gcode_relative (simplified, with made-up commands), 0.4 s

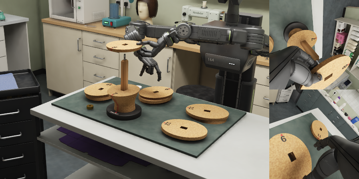R 491 -208 998, 0 -2 -100, -9 100 -2, 81, tips 13 -11 103, 20 89 104, 6 90 106, -8 33 56, -18 33 50. L 653 -167 1182, 55 -82 15, -18 6 98, 8, tips 13 -27 105, 17 -48 105, 4 -47 105, -10 -46 102, -23 -43 92. Base. Camera 1923 733 1591, -76 -54 -36, -59 81 2

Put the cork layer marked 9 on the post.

T1 G91 G1 X-13.1 Y16.8 Z-17.6 A0.1 B0.1 C2.6 S80.6
T1 M100 (thumb) 0.1 2.5 1.3
T1 M100 (index) 0.0 -5.1 1.7
T1 M100 (middle) 0.0 -2.0 -0.1
T2 G91 G1 X0.1 Y0.3 Z-12.4 A0.0 B0.0 C0.0 S0.0
